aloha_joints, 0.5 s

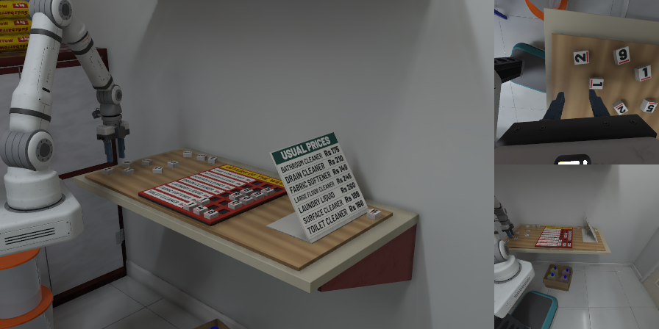R joints -39 19 127 -1 33 -77, 373 256 952, 1 0 -100, 89 45 1, 47. Torso joints 526. Base. Camera -110 -1522 1501, 47 82 -31, 86 -50 -1
[-0.688, 0.335, 2.219, -0.009, 0.583, -1.340, 0.43, 0.526, 0.000, 0.000, 0.000]

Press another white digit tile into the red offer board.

[-0.824, 0.468, 2.133, -0.003, 0.529, -1.232, 0.43, 0.527, 0.000, 0.000, 0.000]
